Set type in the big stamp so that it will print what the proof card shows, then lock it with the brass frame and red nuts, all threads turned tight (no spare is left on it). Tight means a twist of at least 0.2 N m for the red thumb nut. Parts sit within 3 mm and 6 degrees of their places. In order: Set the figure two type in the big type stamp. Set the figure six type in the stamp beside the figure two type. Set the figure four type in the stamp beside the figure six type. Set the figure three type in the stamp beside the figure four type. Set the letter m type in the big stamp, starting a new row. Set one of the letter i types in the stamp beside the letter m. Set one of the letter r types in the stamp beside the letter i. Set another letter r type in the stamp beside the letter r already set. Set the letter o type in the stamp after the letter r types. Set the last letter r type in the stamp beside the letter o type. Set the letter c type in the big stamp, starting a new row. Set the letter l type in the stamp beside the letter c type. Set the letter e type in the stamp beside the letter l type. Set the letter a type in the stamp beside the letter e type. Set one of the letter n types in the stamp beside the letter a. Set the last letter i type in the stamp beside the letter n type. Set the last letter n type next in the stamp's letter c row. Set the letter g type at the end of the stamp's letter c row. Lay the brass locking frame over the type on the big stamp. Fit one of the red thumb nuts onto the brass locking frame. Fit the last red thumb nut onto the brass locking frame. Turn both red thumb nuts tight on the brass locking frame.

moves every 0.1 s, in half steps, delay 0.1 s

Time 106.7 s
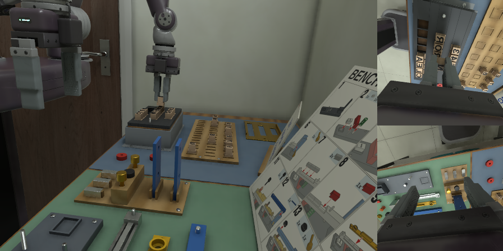C517 R451524354500600500514500599094e408415367 L481544453496600494599503486016e450425460

L465524507
L488528502
L496520501
L498506500
hold
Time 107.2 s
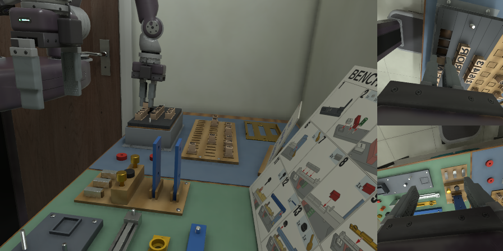C517 R452524354500600500514500599094e408415367 L474550454495600494599504486016e452428460

hold
L498500498
L498504498498500500500
L498506498
L498506500
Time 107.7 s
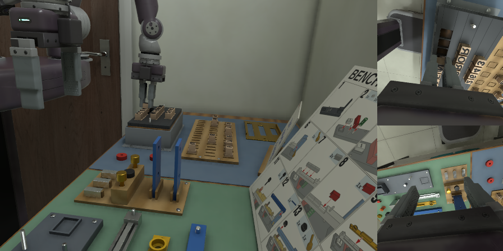C517 R451524354500600500514500599094e408415367 L474551454495600493599504486016e453429460

L502504502
L505502503502500500500
L501504504506500497500
L498506500507500493500
L498510500507500491500
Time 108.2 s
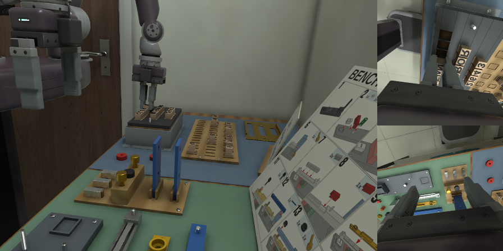C517 R451524353500600500514500599094e408415367 L474552454496600496599503486016e454429459

L498510500507500493500
hold
L498500500500502498500
L498500500
L498500500500500500500
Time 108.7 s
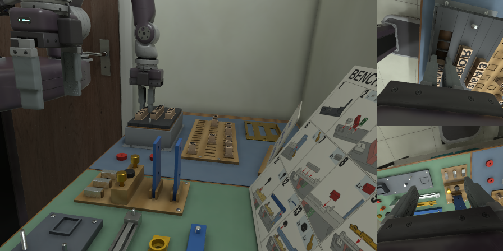C517 R451524354500600500514500599094e408415367 L474554454501600499599499485016e455430457

hold
hold
L498500500500500500510
L498500500500500500508
L500496500
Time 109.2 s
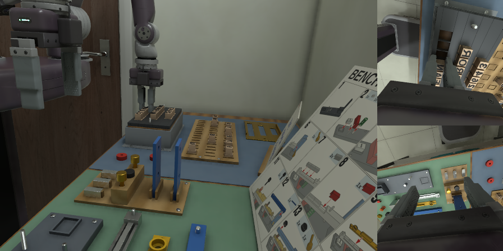C517 R451524354500600500514500599094e408415367 L474554454500600499599500485026e455430457

L500480500
L505464495
L535468473
L564480451
L580490439502500500500
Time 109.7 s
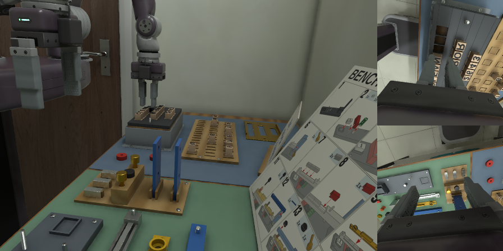C517 R451524354500600500514500599094e408415367 L479548450501600500599499486024e453427455

L588498435
L588502434
L588506434
L586516436
L586524436
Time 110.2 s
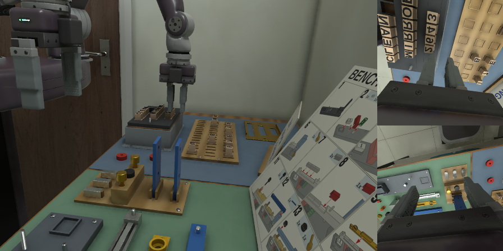C517 R451524354500600500514500599094e407415367 L503548432500600501599500486024e465437445

L586528436
L584528436
L584528438497500496500
L581528441
L562522453
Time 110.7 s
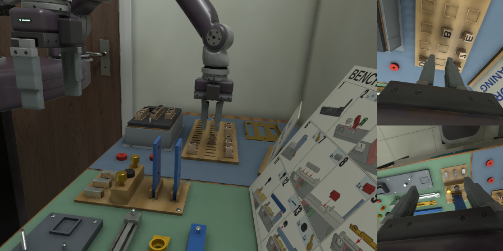C517 R451524354500600500514500599094e407415367 L527555414500600501599500486024e477458435

L540514470
L520506485
L506502497498500498500
hold
hold
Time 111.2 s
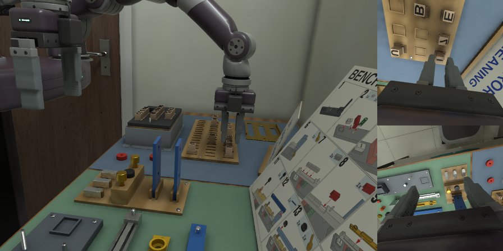C517 R451524354500600500514500599094e407415367 L534558409501600500599499486024e480465433

L500510502
L500522502
L498526502
L496524503
L498516500
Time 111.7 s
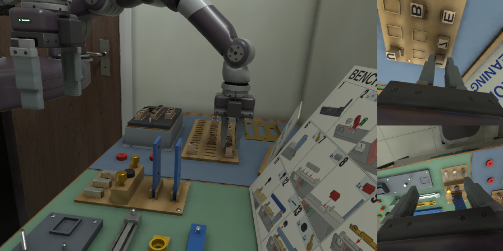C517 R451524354500600500514500599094e407415367 L535563409501600500599499486024e481468433

L498508500
L498502500
hold
L498498502500500500476
hold
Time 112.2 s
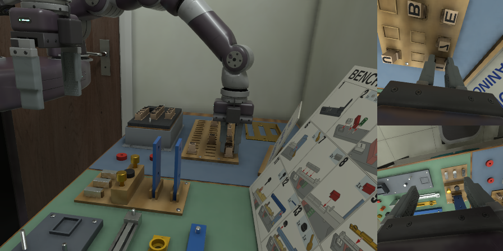C517 R451524354500600500514500599094e407415367 L534565409501600500599499486024e481469432

hold
hold
L500496500
L500480500
L496462503
L485442510
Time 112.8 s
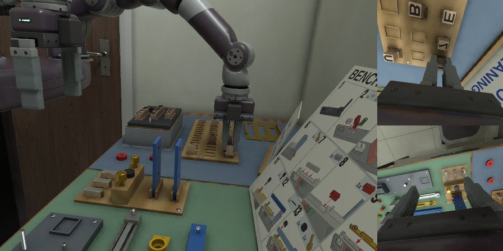C517 R452524354500600500514500599094e407415367 L535561409501600500599499486016e481466433

L473428522
L449440543498500502500
L427462560499500504500
L418474568499500504500
L418476568499500504500
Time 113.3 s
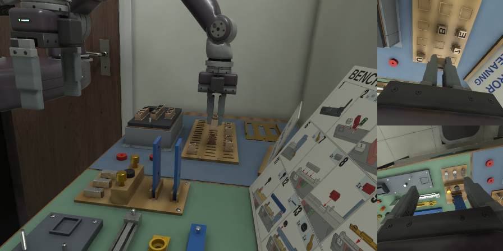C517 R451524354500600500514500599094e407415367 L520548421501600498599499486016e471445441

L418476568
L420478567501500506500
L419484570499500506500
L416492568
L417496570499500504500
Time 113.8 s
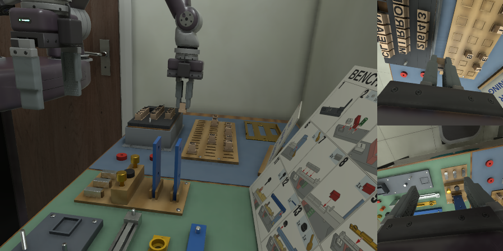C517 R451524354500600500514500599094e408415367 L498544439498600496599501486016e459431452

L419498570499500504500
L417500570499500504500
L420500565499500504500
L435506553499500504500
L449516539
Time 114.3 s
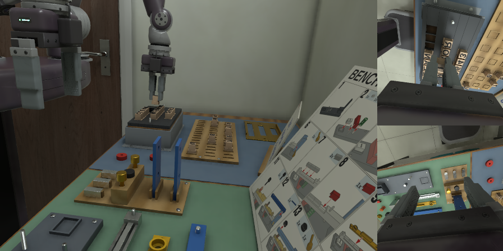C517 R451524354500600500514500599094e408415367 L478544457495600493599504486016e450425462

L470526520
L489528506
Re500502500 L498518498e522510499
hold
hold
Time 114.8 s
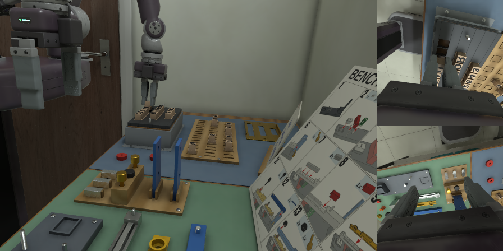C517 R451524354500600500514500599094e407415367 L475550459495600494599505486016e453428463

hold
L496504501
L496508501
L498506500
L500504500
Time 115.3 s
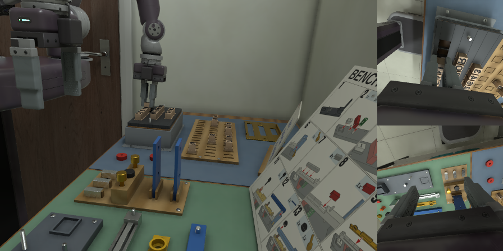C517 R451524354500600500514500599094e407415367 L474551459495600494599504486016e454429463

L502504502
L503502504
L503506504503500495500
L500508502507500493500
L496510503509500493500
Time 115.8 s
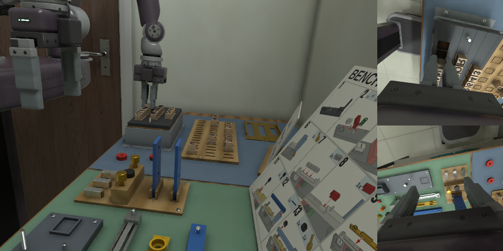C517 R451524353500600500514500599094e407415367 L475552459497600496599502486016e455429462

L496510501507500493500
hold
hold
hold
hold
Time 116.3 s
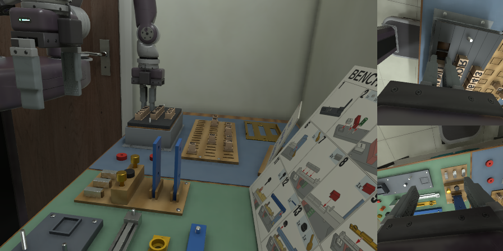C517 R451524354500600500514500599094e407415367 L475554459500600499599500486016e455430461

L498500500500500500510
L498500500500500500508
hold
hold
L500490500
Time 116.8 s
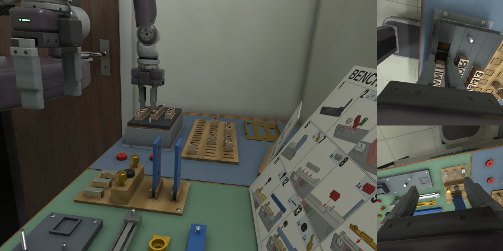C517 R451524354500600500514500599094e407415367 L474554459500600499599500486024e456430461

L500474500
L519466505
L554470515
L584482521
L596492523
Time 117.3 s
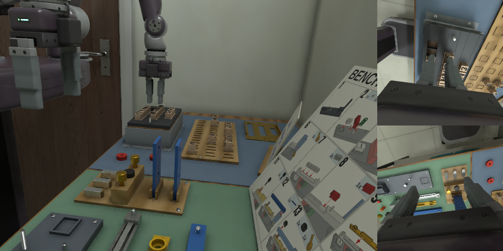C517 R451524354500600500514500599094e407415367 L485547462500600499599500486024e455428463

L598500525502500498500
L600504525
L600514525
L596526525
L592536524
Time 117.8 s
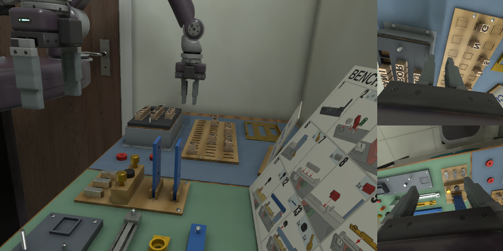C517 R451524354500600500514500599094e407415367 L513550469500600500599500486024e469439466

L590540522
L577536520
L552524513
L529514508
L510504503
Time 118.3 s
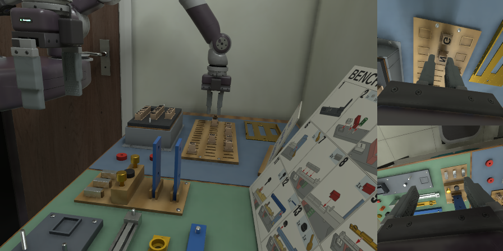C517 R452524354500600500514500599094e407415367 L531558473500600500599500486024e480453469

hold
hold
hold
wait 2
L500498498
hold
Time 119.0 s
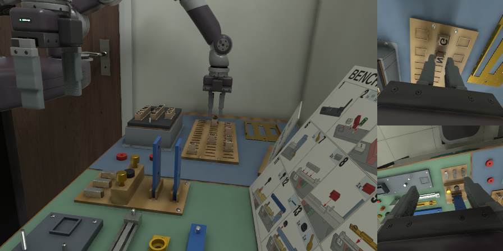C517 R451524354500600500514500599094e407415367 L531558473501600500599499486024e481453469

hold
hold
L496510503
L496522503
L498526500
L498524500
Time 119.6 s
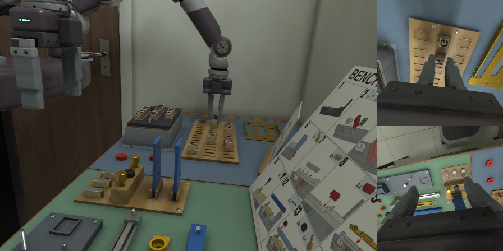C517 R451524354500600500514500599094e407415367 L531562473501600500599499486024e482456469

L498516500
L498508500
hold
hold
L498498500498500500476
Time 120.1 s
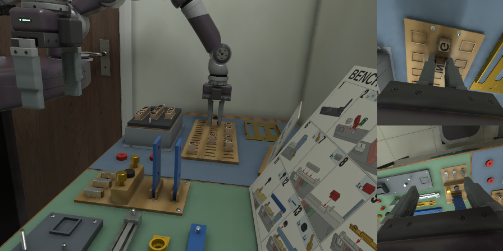C517 R451524354500600500514500599094e407415367 L531565473501600500599499486024e483458469

hold
hold
hold
L498496498
L498480498
L496460501
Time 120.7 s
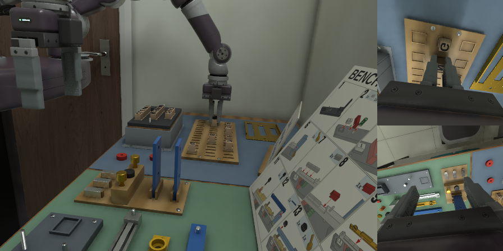C517 R451524354500600500514500599094e407415367 L531565473501600499599499486016e482456469

L484438498
L467422494
L436432489498500502500
L411448486497500505500
L399462485497500506500
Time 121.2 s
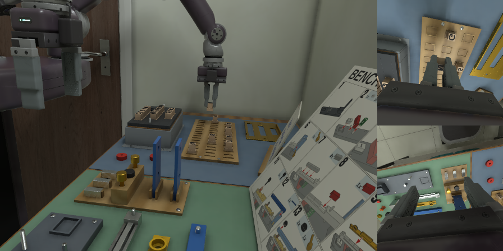C517 R451524354500600500514500599094e407415367 L521548472501600499599499486016e470439468

L395472484497500506500
L395484482497500506500
L392494480495500507500
L390500481
L393502482497502505500
